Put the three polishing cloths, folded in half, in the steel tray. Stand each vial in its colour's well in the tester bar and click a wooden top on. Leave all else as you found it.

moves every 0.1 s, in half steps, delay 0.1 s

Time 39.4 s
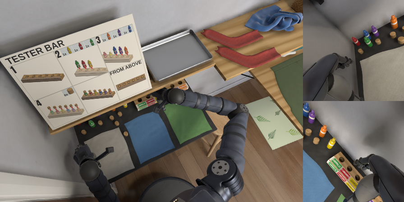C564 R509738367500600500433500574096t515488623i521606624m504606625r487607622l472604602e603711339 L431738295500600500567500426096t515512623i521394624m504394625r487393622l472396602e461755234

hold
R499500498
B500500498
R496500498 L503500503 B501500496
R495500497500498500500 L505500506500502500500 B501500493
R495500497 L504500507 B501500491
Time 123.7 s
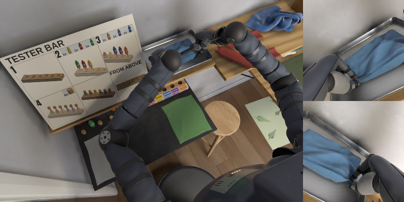C564 R555674399490599495456500590000t514539625i516554626m506545563r490543556l478542551e635668353 L517674379514599507544500410000t515461625i516446626m506455563r490457556l478458551e472653293

R500486500 L498486501e500486503
R499484498 L498484501e498486501
R502484499 L498484501e500486503
R502486499 L498486501
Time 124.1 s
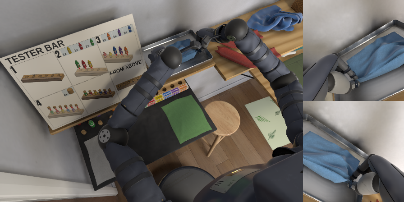C564 R555671399490599495456500590000t514539625i516554626m506545563r490543556l478542551e634666354 L517671379514599507544500410000t515461625i516446626m506455563r490457556l478458551e472650294

R500490500 L498490501
R498492501 L500492500
R500496500
hold
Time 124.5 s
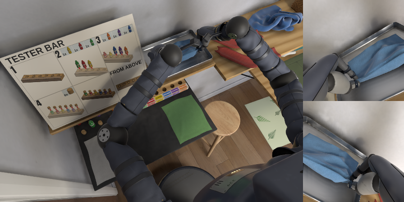C564 R555669399490599495456500590000t514539625i516554626m506545563r490543556l478542551e633666354 L516669379514599507544500410000t515461625i516446626m506455563r490457556l478458551e472649294

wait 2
R498494504503500500500 L497494503501500502500
R495486507504500502500 L495488507504500502500
R494480508505500503500 L492480509507500502500
R493476511507500505500 L491476511508500504500
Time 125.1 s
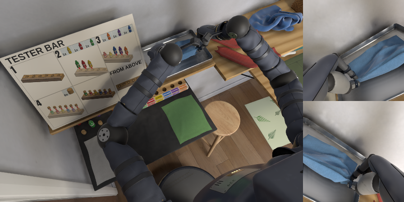C564 R555667400490599497456498590000t514539625i516554626m506545563r490543556l478542551e633665355 L516667381513599509544502410000t515461625i516446626m506455563r490457556l478458551e472648294

R492474512507500505500 L489474512507500505500
R492474512507500505500 L490476513507500505500
R492476512507500505500 L492474512508500504500
R492476512507500505500 L492474512508500504500
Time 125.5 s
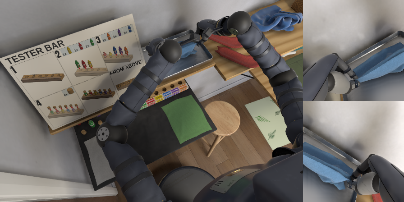C564 R553662403486599502456492590000t514539625i516554626m506545563r490543556l478542551e632663355 L514662383510599514544508410000t515461625i516446626m506455563r490457556l478458551e472646295

R492474512508500504500 L490474513508500504500
R492474512508500504500 L490476513507500502500
R492476512507500505500 L490476513505500503500
R492474515507500505500 L490474513507500505500
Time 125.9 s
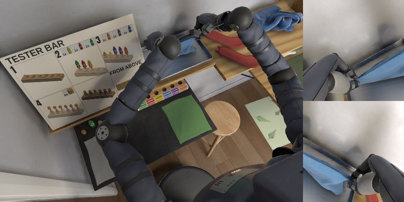C564 R551657406483598507456486589000t514539625i516554626m506545563r490543556l478542551e630661356 L512657386508598519544514411000t515461625i516446626m506455563r490457556l478458551e472643295

R492474515505500503500 L490474513507500502500
R490476513507500502500 L490476513507500502500
R490476513507500502500 L490476513505500503500
R492474515505500503500 L490474513505500503500
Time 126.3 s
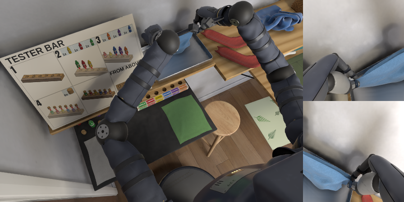C564 R549651410481597513457480588000t514539625i516554626m506545563r490543556l478542551e627658358 L509650390505597524543520412000t515461625i516446626m506455563r490457556l478458551e473640296

R492476515505500503500 L490474513507500502500
R493476514507500502500 L492476515508500504500
R492478512507500502500 L490478513
R493480511505500503500 L491480511505500503500
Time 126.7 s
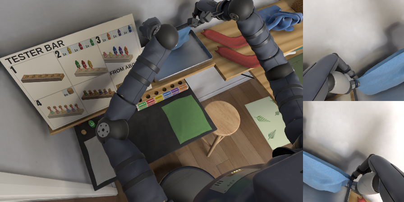C564 R547645413479596517457475587000t514539625i516554626m506545563r490543556l478542551e624656359 L507645394503596529542525413000t515461625i516446626m506455563r490457556l478458551e474637296

R495484509 L494486508
R495488507503500503500 L497490505
R498494504 L500494503503500500500
hold
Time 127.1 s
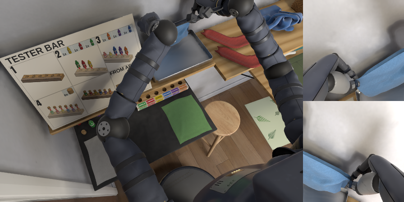C564 R546642415477595519458472586000t514539625i516554626m506545563r490543556l478542551e623655359 L506642396502595531542527413000t515461625i516446626m506455563r490457556l478458551e475636297

hold
hold
hold
hold
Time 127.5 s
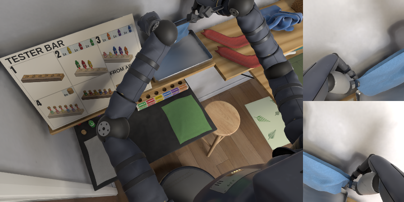C564 R546642415477595519458472586000t514539625i516554626m506545563r490543556l478542551e623655359 L506642396502595532542528414000t515461625i516446626m506455563r490457556l478458551e475636296

hold
hold
hold
hold
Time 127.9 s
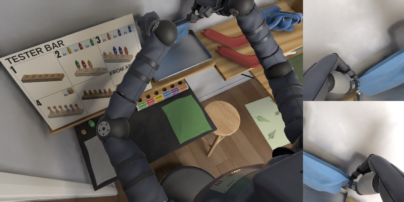C564 R546642415477595519458472586000t514539625i516554626m506545563r490543556l478542551e623655359 L506642396502595532542528414000t515461625i516446626m506455563r490457556l478458551e475636296

hold
hold
L498500501
R497502503503500500500 L495502504501500502500
R494504508507500502500 L494504508505500503500
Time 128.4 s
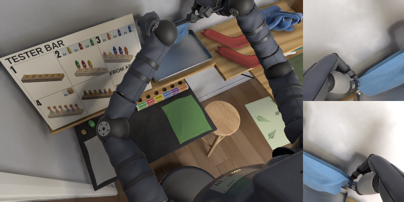C564 R546642415477595519458472586000t514539625i516554626m506545563r490543556l478542551e623655359 L506642396502595532542528414000t515461625i516446626m506455563r490457556l478458551e475636297

R492508515509500505500 L490508513509498505500e493504498
R491510518511500507500 L490510516511500507500
R491512518512500505500 L489512517512500505500
R492514515512500505500 L490514516511500504500
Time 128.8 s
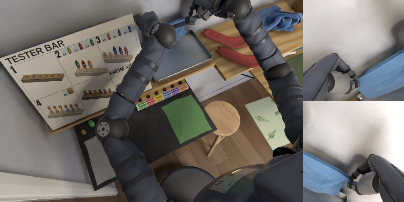C564 R544643419474593525459466584000t514539625i516554626m506545563r490543556l478542551e624657358 L504643399499593538541535416000t515461625i516446626m506455563r490457556l478458551e474637296

R495516509 L494516508508500504500
R498518501504500502500 L497520500
R502518493 L502520493
R507520489 L507518489
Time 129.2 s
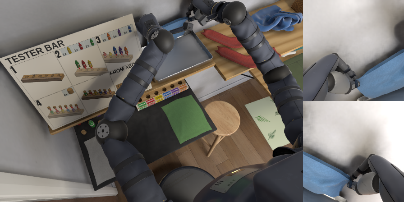C564 R543648421472591531459459582000t514539625i516554626m506545563r490543556l478542551e625662357 L502648401496590543540541418000t515461625i516446626m506455563r490457556l478458551e473642295

R508516485498500501500 L508516485
R510514481497500500500 L509514482497500500500
R509512479 L509512479
R510512478499500498500 L509512477
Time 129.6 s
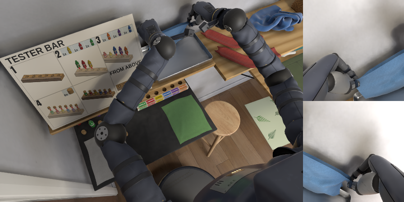C564 R545651417471591530460460582000t514539625i516554626m506545563r490543556l478542551e629664355 L504651398497591542540540418000t515461625i516446626m506455563r490457556l478458551e471644294

R512510480496500498500e519502497 L510512478497500497500
R510510481496500498500e517498499 L509512479495500497500e493500495
R510512481496500498500 L509510479
R510512478496500498500 L509510479496500498500
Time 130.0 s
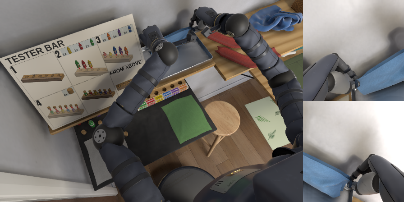C564 R547654413472592529459462583000t514539625i516554626m506545563r490543556l478542551e632665355 L506654393498591540541538417000t515461625i516446626m506455563r490457556l478458551e470645293

R510512478495500497500 L509514479
R510510481 L510512481496500498500
R510512481496500498500 L510512481493500498500
R510516481495500497500 L510514481
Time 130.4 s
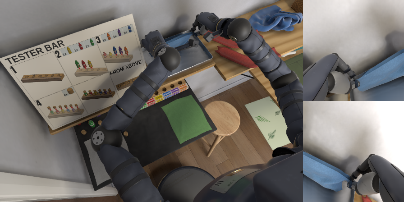C564 R549657408474593526459465584000t514539625i516554626m506545563r490543556l478542551e635666353 L509657388499593537541534416000t515461625i516446626m506455563r490457556l478458551e468647292

R509516482495498497500 L509516482496500498500
R507516484495500497500 L509516482495500497500
R509516482495500497500 L506516482495500497500
R509516482496500498500 L506516482495500497500
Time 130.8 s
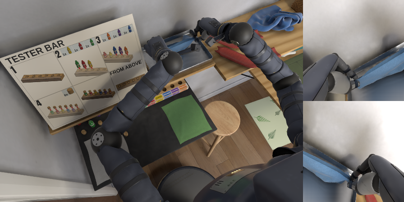C564 R551660404476595522458470586000t514539625i516554626m506545563r490543556l478542551e637668352 L511660384501594534542530414000t515461625i516446626m506455563r490457556l478458551e467649291

R509516482494500500500 L509516482495500497500
R507516484493500498500 L510518484493500498500
R508518485495500497500 L508518485493500498500
R507520486495500497500 L508518485495500497500
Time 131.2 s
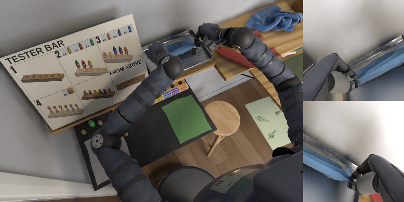C564 R553664401477596518458473587000t514539625i516554626m506545563r490543556l478542551e639669351 L512664381502595530543526413000t515461625i516446626m506455563r490457556l478458551e467651290

R507518486493500495500 L506518485495500497500
R508518485493500495500 L506520485493500498500e497506497
R507520484493500498500 L507520486493500498500e496506495
R507520486 L507520486496500498500e496506495
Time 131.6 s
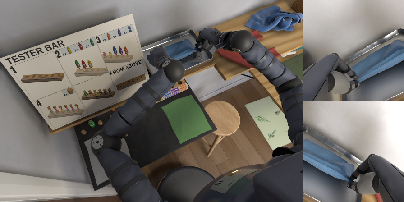C564 R555669397480597513457479588000t514539625i516554626m506545563r490543556l478542551e641670350 L514669377505597525543521412000t515461625i516446626m506455563r490457556l478458551e467653289

R507518489496500498500 L507520486496500498500
R505516488 L505516488
R504512492 L504512492499500498500
R503508495499500498500 L502510493499500498500
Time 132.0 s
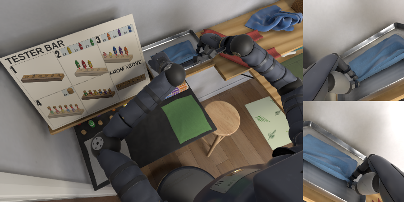C564 R556673394481598511457482588000t514539625i516554626m506545563r490543556l478542551e643671349 L516672374506597523543519412000t515461625i516446626m506455563r490457556l478458551e466655289

R502504496
hold
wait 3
Rt502517494i503483494 Li503517493
Rt502510496i502491496m500500503r500499502l501499502 Lt501489496i501510496m500500503r499501502l500501501
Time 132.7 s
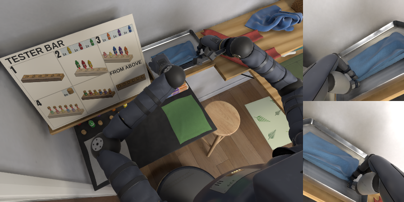C564 R556674393482598510457483588000t514539625i516554626m506545563r490543556l478542551e643672349 L516674374506597523543518412000t515461625i516446626m506455563r490457556l478458551e466655288

Rt501498498i499503498m500500506r500498507l501497504 Lt500502499i499497499m500502507r500502506l501502505
Rt500492499i498512500m500498508r500498506l500499505 Lt500510499i499490499m500501507r500501506l500501505
Rt500491499i498513499m500499508l500499504 Lt500511499i499489499r500501504l500501504
Rr500500502 Lm500500502r500500502
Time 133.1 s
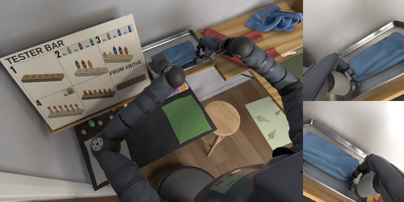C564 R556674394482598510457483588003t515534624i516559625m506543571r490541562l478540555e643672349 L516674374506597523543518412003t515466624i516441625m506457570r490459562l478460556e466655288

Rt500497500i499503500r500500502l500500502 Lt500503500i499497500m500500502r500500502l500500502
Rr500500502l500500502 Lm500500502r500500502l501500502
Rr500500502 Lm500500502r500500502
Rr500500502 Lm500500502
Rl501500501 Lm500500502r500501501l500501501
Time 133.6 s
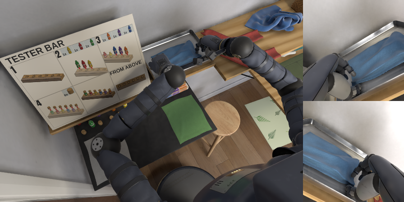C564 R556674393482598510457483588011t515529624i515565625m506544574r490540566l478540558e643672349 L516674374506597523543518412010t515471624i515435625m507457573r490459565l479460559e466655288

Lr500501501
Rl500499501
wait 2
R500492500 L500492500
R502484499501500502500 L499484498501500502500
R503476497504500502500l501500500 L499476496504500502500
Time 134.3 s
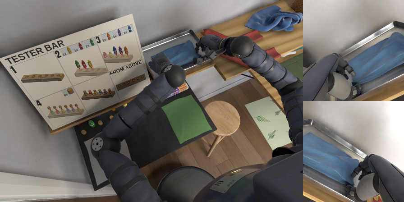C564 R556672393481598511457482588011t515529624i515565625m506544574r490540566l478539560e643671349 L516672374506597523543518412010t515471624i515435625m507457574r490460566l478461559e466655288

R505470496507500502500 L499470493505500503500
R505468493508500504500 L502468490508500504500
R507470489509500505500 L505470488509500505500
R507472486509500505500 L506470485509500505500
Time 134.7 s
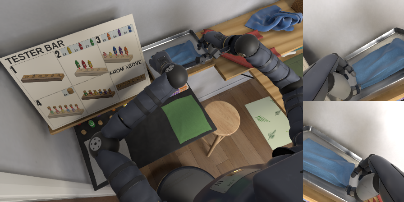C564 R557666393479597516457477587011t515529624i515565625m506544574r490540566l479539560e644670349 L516666372504596528543523413010t515471624i515435625m507457574r490460566l478461559e465653288

R507472484509500505500 L506470485509500505500
R507472484509500505500 L507472486509500505500
R507472486508500504500 L507472486508500504500
R505474488507500505500 L507474486508500504500e493484498
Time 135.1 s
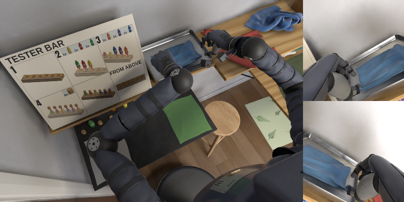C564 R559660390476594523458468585011t515529624i515565625m506544574r490540566l479539560e646669349 L517660369500594535542532415010t515471624i515435625m507457574r490460566l478461559e465651288

R505476488507500505500 L504478489508500504500
R505482491507498502500 L502482490505500503500
R503488495504500502500 L502486493503500503500
R500494497501500502500 L502494496501500502500
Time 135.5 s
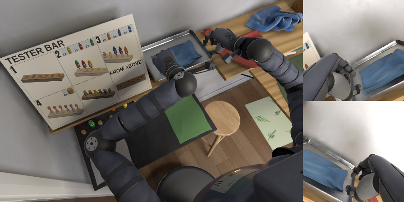C564 R560655388473592528459463583011t515529624i515565625m506544574r490540566l479539560e648668348 L518655367498592540541537417010t515471624i515435625m507457574r490460566l478461559e464648288

hold
hold
hold
R504506483t500498500i500502500 L504506483t500502500i500498500
R510514465503500500500 L509514467503500500500
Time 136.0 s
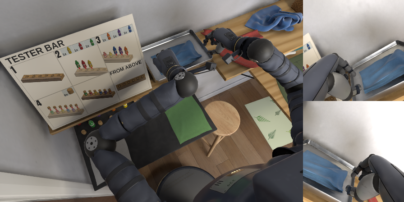C564 R560655387473592528459463583011t515529624i515565625m506544574r490540566l479539560e649668348 L518655366498592540541537417011t515471624i515435625m507457574r490460566l478461559e463648288

R514522449504500502500i500502500e533506480 L513522450504500502500
R517530439 L517530439504500502500
R515540446 L515540446500500500500
R509550458496500498500 L509550458494500500500
